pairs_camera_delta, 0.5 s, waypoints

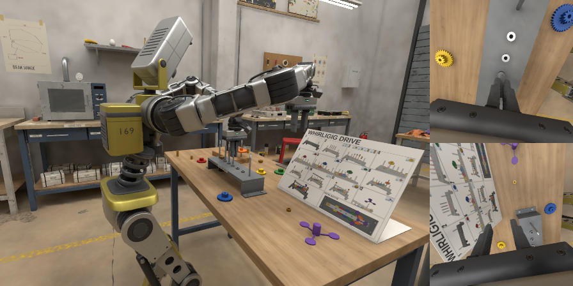R 317 -54 830, -2 98 22, -90 7 -43, 36. L 91 55 1054, -2 98 22, -91 7 -42, 7. Base. Camera 407, 2 -98 -22

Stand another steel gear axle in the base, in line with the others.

R: position x=+0 y=+0 z=+0 | L: position x=+0 y=+4 z=+1 grip=+11 | base forward=+0 left=+0 turn_left=+0.0
